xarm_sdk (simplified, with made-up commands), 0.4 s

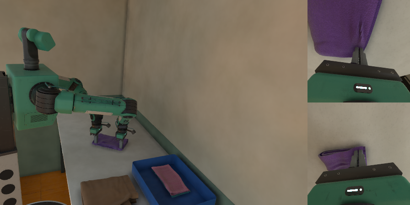R 593 -93 28, 0 0 -100, -74 -67 0, 3. L 464 64 24, 0 0 -100, -76 -65 0, 3. Base. Camera -173 -1333 889, 61 73 -32, 79 -61 11
right.set_servo_cartesian([593.0, -92.6, 27.7, 179.9, 0.2, -47.9])
right.set_gripper_position(24)
left.set_servo_cartesian([464.4, 63.9, 24.3, 179.8, 0.2, -49.3])
left.set_gripper_position(24)
base.move(0.0, 0.0, 0.0)

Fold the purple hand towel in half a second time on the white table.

right.set_servo_cartesian([593.4, -92.5, 39.1, 179.8, 0.0, -48.2])
right.set_gripper_position(51)
left.set_servo_cartesian([465.1, 65.0, 34.1, 179.2, 0.2, -48.8])
left.set_gripper_position(51)
base.move(0.1, -0.1, 0.0)
